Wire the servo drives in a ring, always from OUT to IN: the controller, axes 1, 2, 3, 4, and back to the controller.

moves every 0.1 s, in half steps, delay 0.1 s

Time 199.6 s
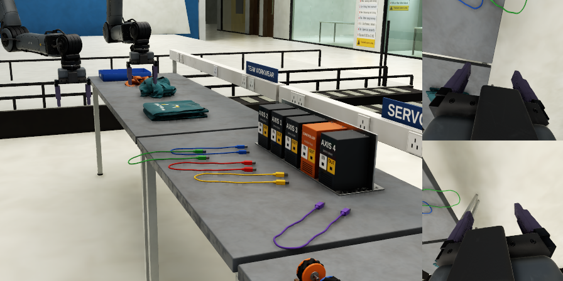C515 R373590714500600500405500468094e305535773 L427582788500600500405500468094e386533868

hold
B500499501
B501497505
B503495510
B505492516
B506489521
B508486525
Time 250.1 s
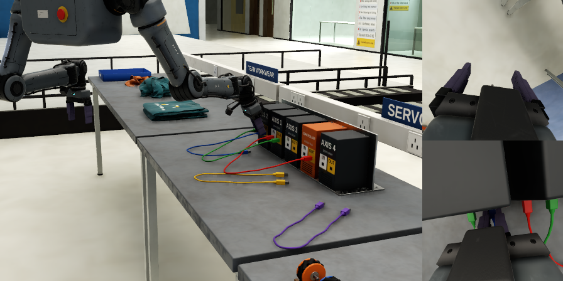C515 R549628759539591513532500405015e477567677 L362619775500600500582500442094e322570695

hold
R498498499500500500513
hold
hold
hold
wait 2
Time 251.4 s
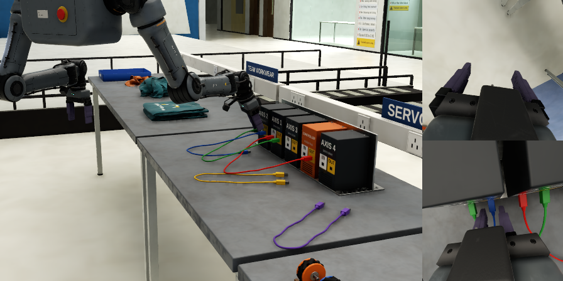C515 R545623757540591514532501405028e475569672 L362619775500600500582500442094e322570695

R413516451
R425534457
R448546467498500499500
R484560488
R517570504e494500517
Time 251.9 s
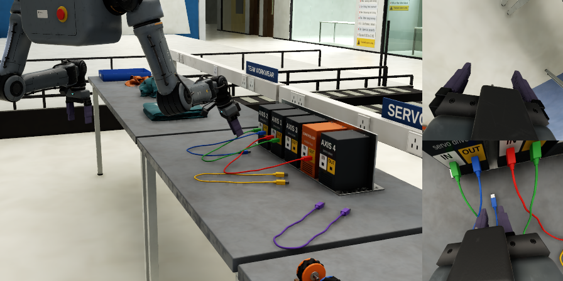C515 R524629745540591513532500405025e468575655 L362619775500600500582500442094e322570695

R525558509e498498525
R519540507e500498519
R508522503
hold
hold
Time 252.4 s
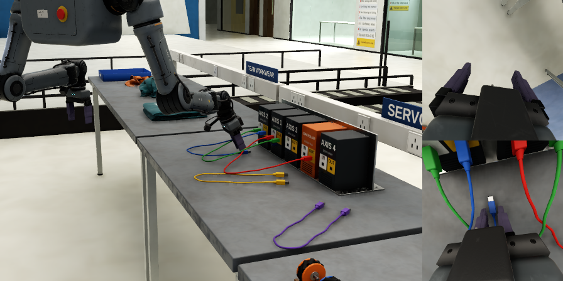C515 R529641746540591513532500405025e468574659 L362619775500600500582500442094e322570695

R504508500
R508518503
R507520504
R503516502
R503508499
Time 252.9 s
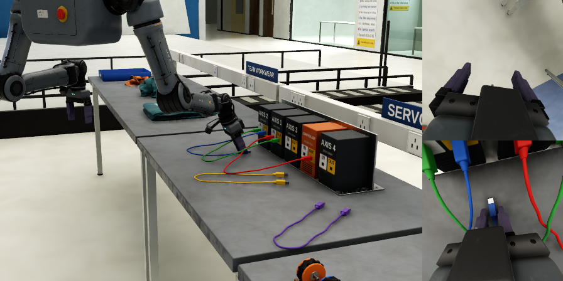C515 R530644747540591513532500405025e468574661 L362619775500600500582500442094e322570695

hold
hold
R500500500500500500475
hold
hold
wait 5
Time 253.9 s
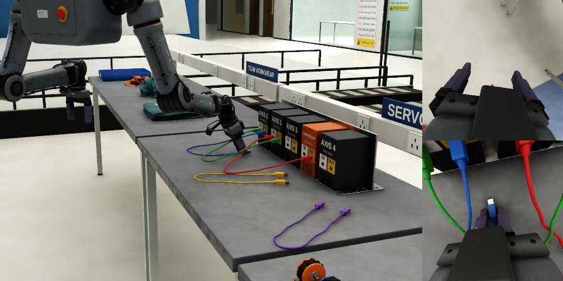C515 R530645747540591513532500405020e468574662 L362619775500600500582500442094e322570695

hold
hold
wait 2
R502486501
R502468501
R502442501
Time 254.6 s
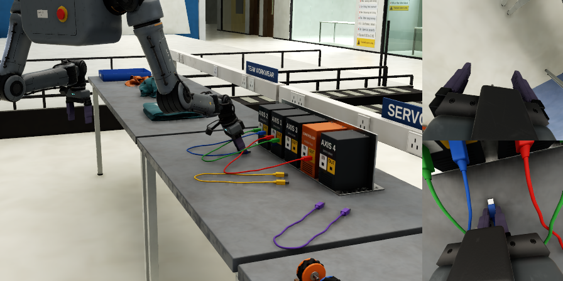C515 R530644747540591513532500405015e468574661 L362619775500600500582500442094e322570695

R502422497
R513418480
R529426459
R543452440
R554478427
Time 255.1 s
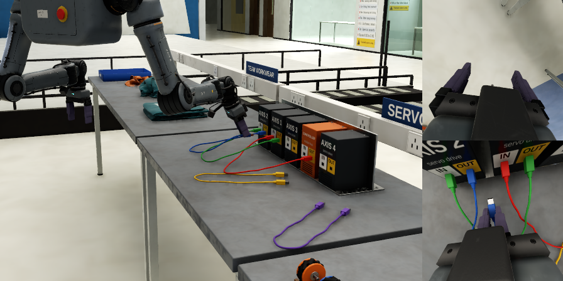C515 R535623741540591514532500405015e468574653 L362619775500600500582500442094e322570695

R556492420
R556494420
R556494420
R557498422
R556512431
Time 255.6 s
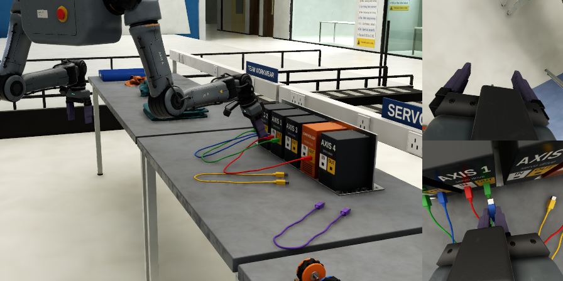C515 R550621719540591514532500405015e462576649 L362619775500600500582500442094e322570695

R550528444
R536534471
R520530491
R507516500
hold
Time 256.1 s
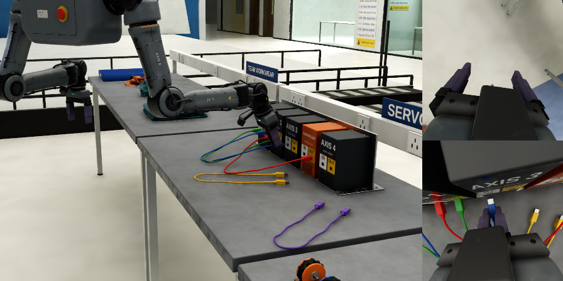C515 R560628709540591513532500405015e463576651 L362619775500600500582500442094e322570695

hold
R500500500
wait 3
R507500504
R515498507
R519498507
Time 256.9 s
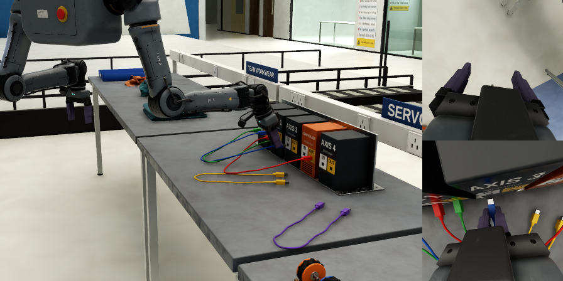C515 R560628710540591513532500405015e464575652 L362619775500600500582500442094e322570695

R520498506
R522498507
R527496510
R533494512
R539494513
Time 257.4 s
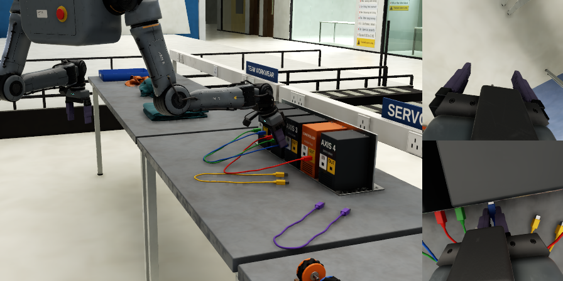C515 R564628711539591513532500405015e469574655 L361619775500600500582500442094e322570695

R533492512
hold
R522494507
R509496504
R503498502
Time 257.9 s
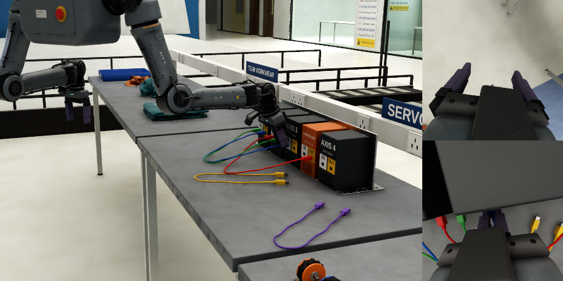C515 R565628711538592512532499405015e469574655 L361620775500600500582500442094e322570695

R498498499
hold
hold
hold
R497498501500500500513
hold
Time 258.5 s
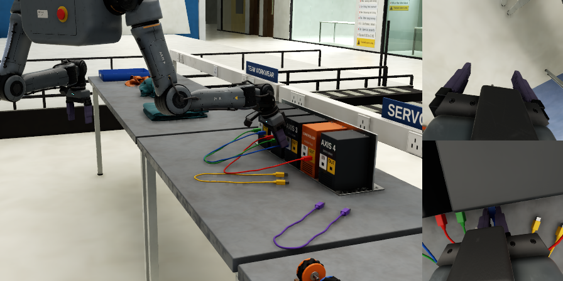C515 R565628711540591513532500405015e468575654 L362619775500600500582500442094e322570695

hold
hold
hold
hold
R498492499
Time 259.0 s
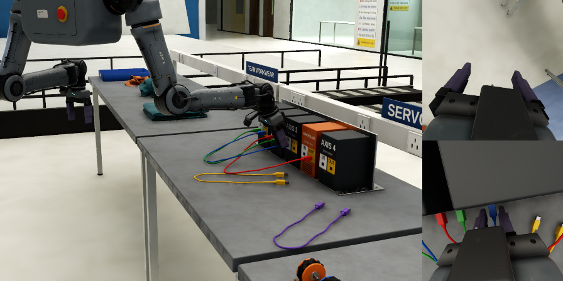C515 R565628711540591513532500405028e467575654 L362619775500600500582500442094e322570695

R493478496500502500500
R485470479500510500497
R476468449500520500500
R473484421500526500500
R473506404500532500500
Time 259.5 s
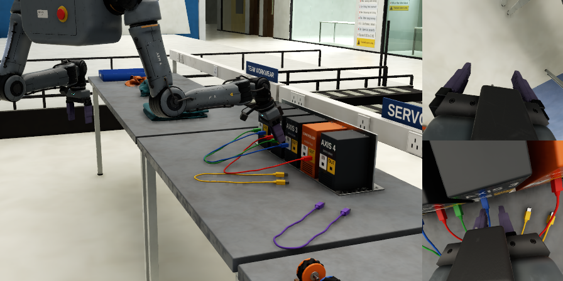C515 R561621704541591509522500402027e464576650 L362619775500600500582500442094e322570695

R477522399500536500500
R478528401500534500500
R484546418500528500500e474496455
R490570449498520499500e490496472
R496574476498512499500e500498493
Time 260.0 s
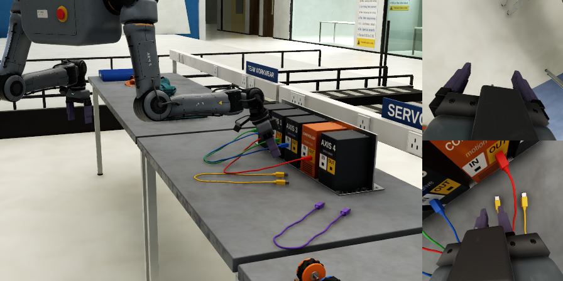C515 R555631679542591497493500400025e453576637 L362619775500600500582500442094e322570695

R502556494e504500505
R506532499e506500506
hold
hold
hold
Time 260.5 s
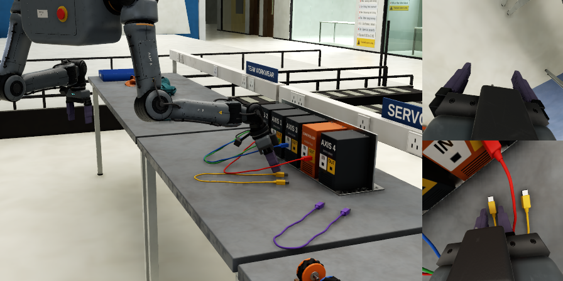C515 R555641677542591495489500401025e454576637 L362619775500600500582500442094e322570695

hold
R504510500
R509518501
R510518499
R507516497
R503508499
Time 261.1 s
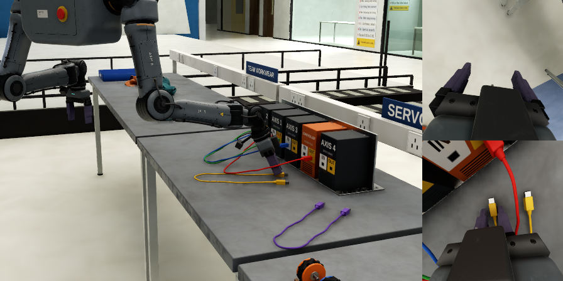C515 R557644677542591495489500401025e456576638 L362619775500600500582500442094e322570695

hold
hold
R500500500500500500475
hold
hold
hold
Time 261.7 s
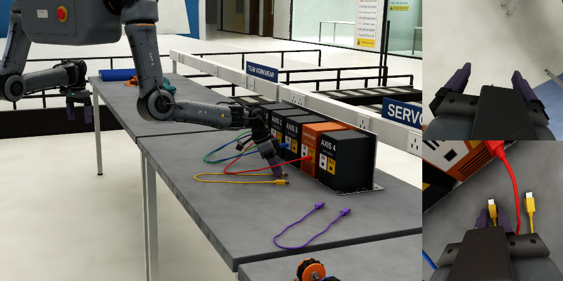C515 R557645677542591495489500401023e456576638 L362619775500600500582500442094e322570695

hold
hold
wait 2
R502486501
R503468499500498500500
R503444499500496500500
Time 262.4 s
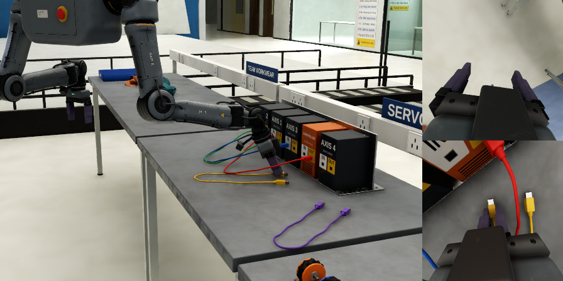C515 R557644677542591495489500401015e456576638 L362619775500600500582500442094e322570695

R501426503500492500500
R501428520500482500500
R506446539500474500500
R509474553500470500500
R510498559500468500500
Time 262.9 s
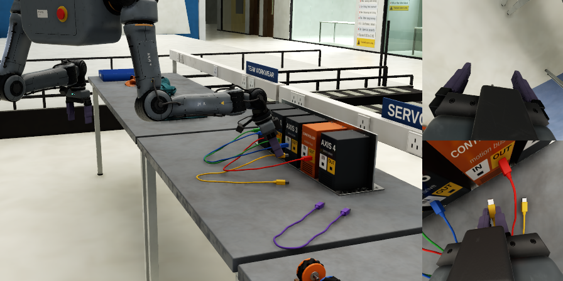C515 R558627682543590501503500400015e454576639 L362619775500600500582500442094e322570695

R509508560500468500500
R514508556500470500500
R519506541500478500500
R523504524502488501500
R514502511502494501500
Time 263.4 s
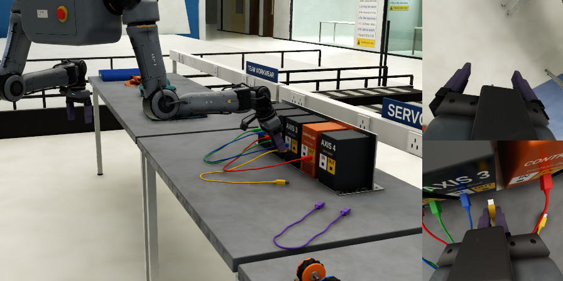C515 R562628697541591513530500405015e461576648 L362619775500600500582500442094e322570695

hold
hold
hold
hold
R509498501
